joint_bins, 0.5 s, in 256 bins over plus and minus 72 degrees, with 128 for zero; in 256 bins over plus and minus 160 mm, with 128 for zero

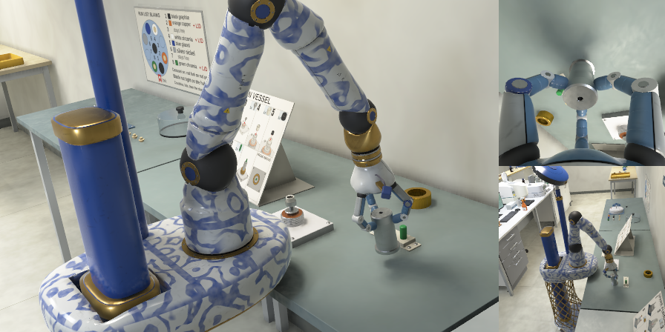R joints 73 21 52 137 -39 25 -114, 374 -147 102, 16 -5 -99, -55 82 -13, 39, tips 0 -30 133, 24 13 132, -23 13 132. Torso joints 587. Base. Camera -465 -1018 715, 49 80 -35, 82 -55 -12

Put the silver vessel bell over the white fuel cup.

126 106 150 135 143 110 135 44 128 128 128 128 128 128 128 128 128 128 128 128 128
